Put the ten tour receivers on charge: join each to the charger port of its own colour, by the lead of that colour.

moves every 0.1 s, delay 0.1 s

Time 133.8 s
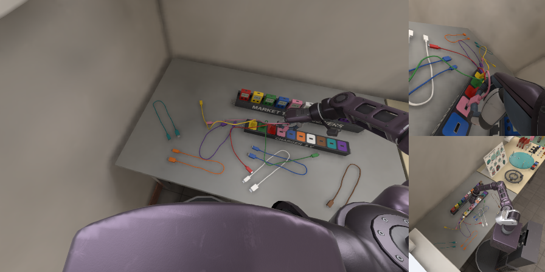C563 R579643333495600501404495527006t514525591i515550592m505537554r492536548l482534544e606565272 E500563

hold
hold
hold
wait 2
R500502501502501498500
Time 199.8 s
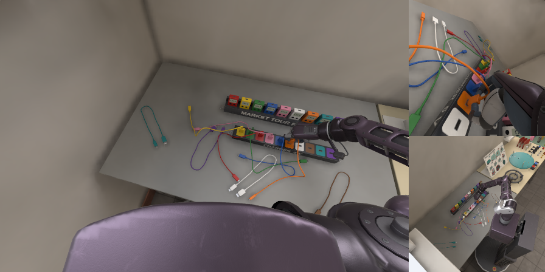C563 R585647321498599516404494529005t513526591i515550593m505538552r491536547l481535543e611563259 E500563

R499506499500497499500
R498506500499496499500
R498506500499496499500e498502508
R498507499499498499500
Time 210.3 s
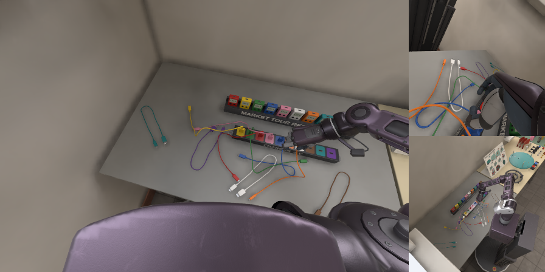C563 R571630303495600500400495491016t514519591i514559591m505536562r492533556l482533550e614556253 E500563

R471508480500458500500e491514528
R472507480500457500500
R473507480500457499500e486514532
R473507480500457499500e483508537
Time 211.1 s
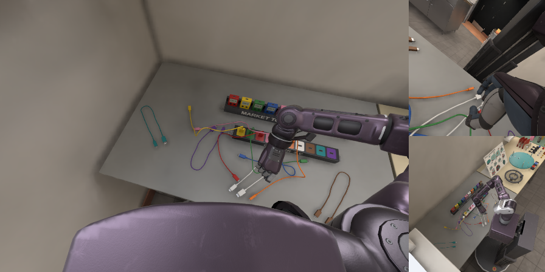C563 R548636286499600497478497403016t514519591i514559591m505536562r492533556l482533550e599562285 E500563

R471508476500458500500e448492556
R469510475500459500500e438498553
R467515474500463500500e433510544
R467519474500470500500e435521531
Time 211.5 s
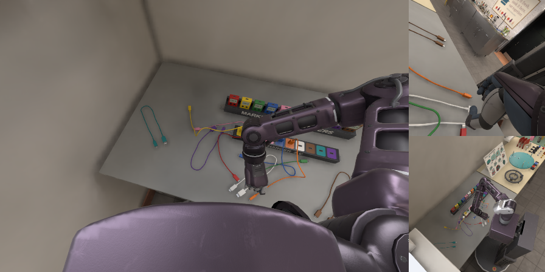C563 R537640276501600497535497406016t514519591i514559591m505536562r492533556l482533550e576562306 E500563

R476520481500483500500
R487518489
R496512496
hold
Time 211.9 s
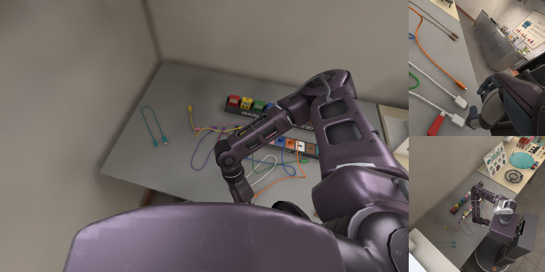C563 R529647270502600498554497416016t514519591i514559591m505536562r492533556l482533550e565569310 E500563

hold
R498500500500500500500
hold
R503504501
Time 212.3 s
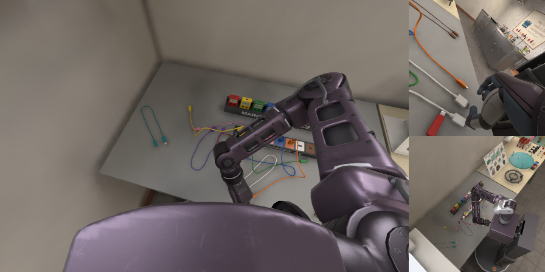C563 R529649270501600498553497415016t514519591i514559591m505536562r492533556l482533550e564570310 E500563

R511512504
R512516505500499500500
R507516503
R501513501
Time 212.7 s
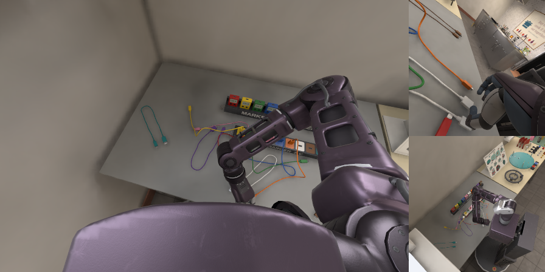C563 R532653272501600497554497416016t514519591i514559591m505536562r492533556l482533550e566571308 E500563

R499511500
R499508499
R499505500
R499504500
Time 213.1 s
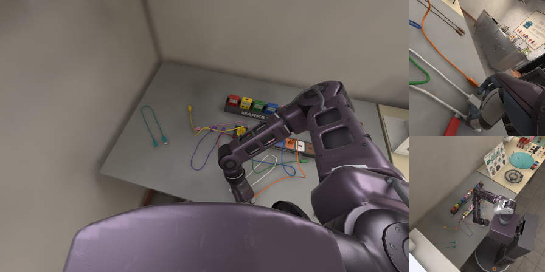C563 R533657272501600498554497416015t514520590i514559591m505536562r492533556l482533550e566574308 E500563

hold
hold
Rt500503502i500495500
hold
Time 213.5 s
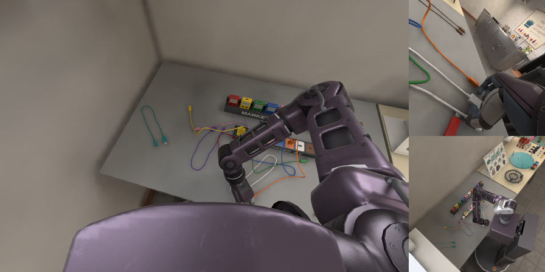C563 R533657272501600498554498416014t514521589i514559591m505536562r492533556l482533550e566574308 E500563

Rt500503501i500495500
R500504499t501503501i501495500
Ri501495500
Rt500499501i500495500
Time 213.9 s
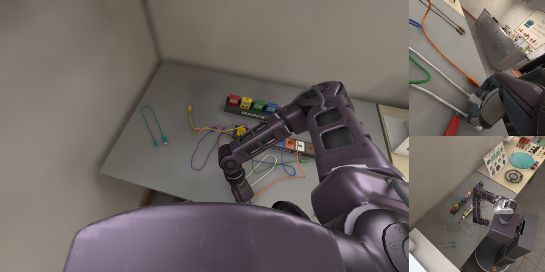C563 R533657272501600498554498416008t514524590i515551592m505536562r492533556l482533550e566574308 E500563

Rt500497501i500495500
Rt500501500i500499499
Rt501504500i501497498m500500498r500501498l500500499
Rm500500497r500500497l500500498
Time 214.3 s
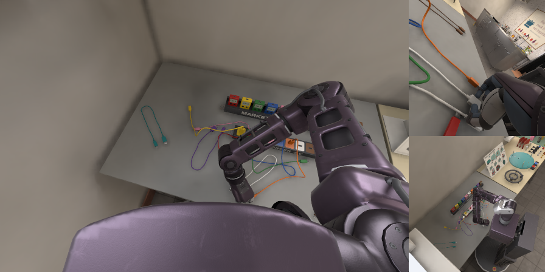C563 R533657272501600498554498416007t514523589i515549592m505536562r492533556l482533550e566574308 E500563

R500501500t501504500i501496498l501500498
R500497499i500494497m500500497r500500498l501500498
R500491499t500504499i501493497m500500497r500500498l501501498
R499484500t500506498i501492497r500500498l500500498
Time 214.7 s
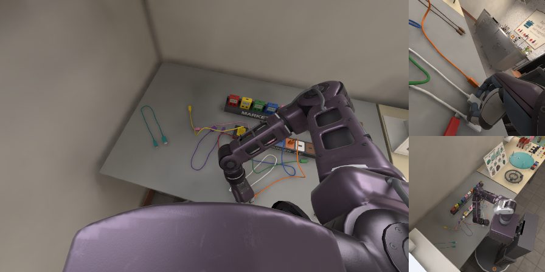C563 R533656272501600498554498416006t515525590i515550592m505537559r492534553l482533547e566574308 E500563

R499477500t500507497m500500497r500500498l500500498
R499472499
R499476499m500500497r500500498l500501498
R499487500
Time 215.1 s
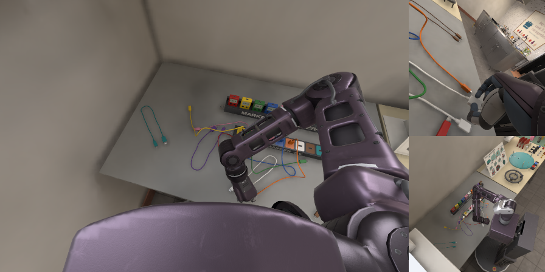C563 R533647272501600498554498416006t515525591i515550592m505537555r492534550l482533545e568568309 E500563

R499496500
Rm500501499r500501498l500501499
hold
R499502499
R499511499t500506497r499501499
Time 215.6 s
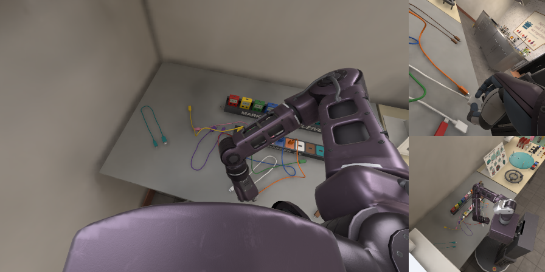C563 R533645272501600498554497416006t515525591i515550592m505537553r492534548l482535543e568566309 E500563

R499520499i501494497l500500499e495512499
R499523500e494513499
R499520500t500505497r500501500e495511499
R499515500
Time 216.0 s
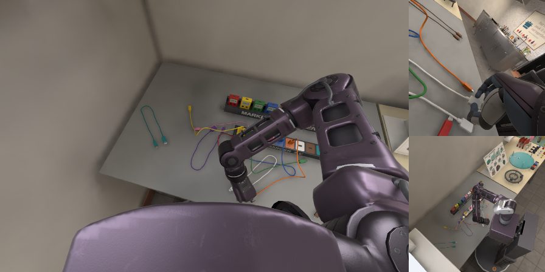C563 R533651272501600498554497416006t514525591i515550592m505538553r491535547l482535543e566570309 E500563

R499511499l500500501
R500507499
R500505499
R499504500
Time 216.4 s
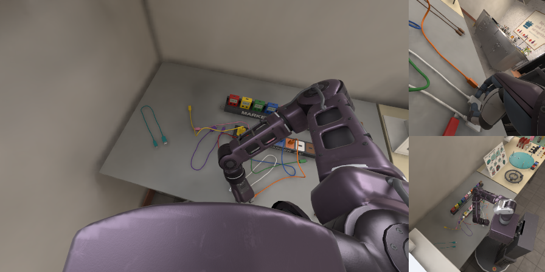C563 R533656272501600497554497416006t514525591i515550592m505538553r491536547l481535543e565573308 E500563

Rt500504498i501494497l501500500
Rm500500501
hold
hold
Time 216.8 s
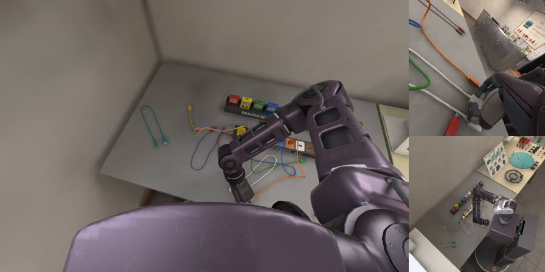C563 R533657272501600498554497416006t514525590i515551592m505537554r491536547l482535543e565573308 E500563

hold
R500500500t500506498i502491496r500500501
R500499500t500508497i502490495
R499498500m500500499r500500499
R499496500
R499493500
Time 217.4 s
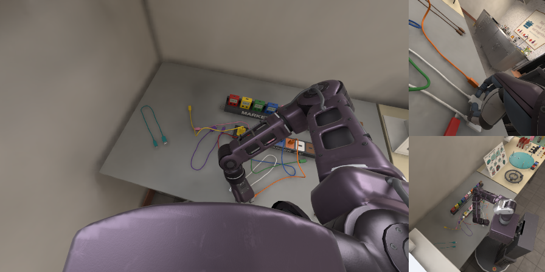C563 R533656272501600498554497416006t514525590i515550592m505538554r491536548l482535543e565573308 E500563

R499490499
R499488499
R499487499
R499487500
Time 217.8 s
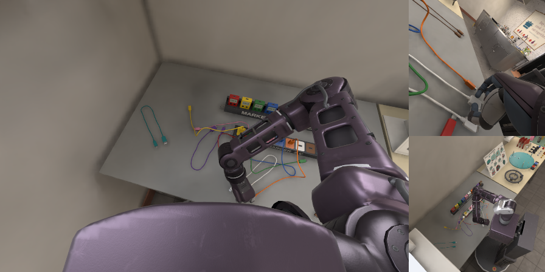C563 R533652272501600498554497416006t514525591i515550592m505537553r492536547l482535543e566570309 E500563

hold
R500497500
R500499499
hold
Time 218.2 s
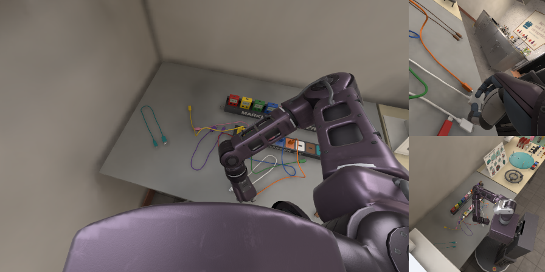C563 R533650272501600498554497416006t514525591i515550592m505537553r492536547l482535543e567569309 E500563

hold
R499500500
R499502500
R498509501t501506497i501493497
R498517501t501505497i501494497
R498518501t501504498i501495498
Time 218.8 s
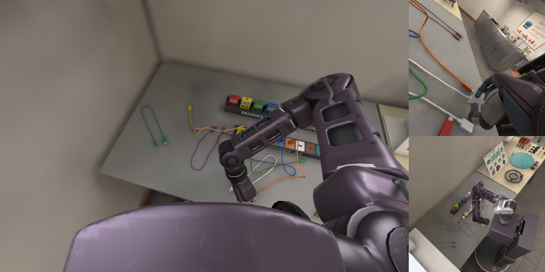C563 R533651272501600498554497416006t514525591i515550592m505537553r492536547l482535543e567570309 E500563

R499514500t501503498i501496498m500500501r500500501
R499508500m500500502r500500502l500499501
R499505500m500500503r500499502l500499502
R499505500t500502499i500496499r500499502
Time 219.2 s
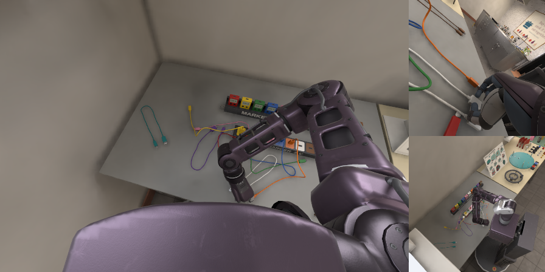C563 R532656272501600497554497416006t515525590i516550592m505537554r492536548l482535543e565573308 E500563

Ri500496499m500499502r500499502l500500502
Rt500501500m500499502
hold
Rr500500501l501500501
Rm500500501
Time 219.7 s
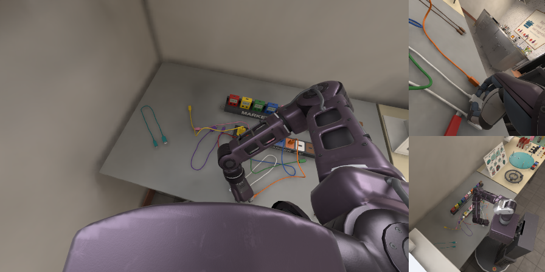C563 R532657273501600498554498416005t515526589i515551593m505536558r492534551l482534547e565574308 E500563

Rt499500500r500500501
hold
Rt499500501
Rt500503500i501493496
Rt500505499i502490495m500500498r500500499l500500499
Rt500506498r500500498l500500498
R499501499m500500497
R499499500i501490495r500500498l500500498
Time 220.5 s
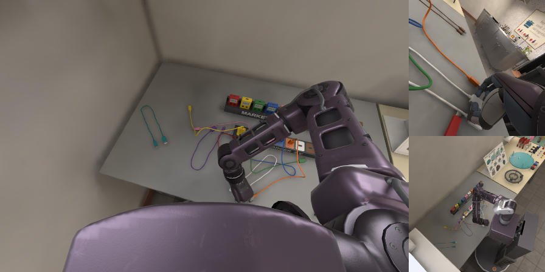C563 R532657272501600498554498416005t515526589i516551593m505536556r492534550l482534545e565574308 E500563

R499496500m500500498r500501498
R499492500
R499489499
R500487499t500507497m500501499r500501499l500501499
